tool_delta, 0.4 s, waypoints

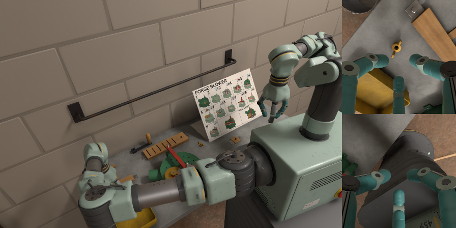R 340 557 693, 0 100 0, 65 0 -76, 29, tips 0 -23 146, 20 11 146, -20 11 146. L -334 810 569, 1 100 -1, -29 1 96, 35, tips 0 26 147, 22 -13 146, -22 -13 147. Base. Camera 876, -6 59 81, 100 10 0

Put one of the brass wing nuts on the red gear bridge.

R500500500500500500499t500500500i500500500m500500500 L512502554499501493501t500500500i500500500m500500500 B500500500
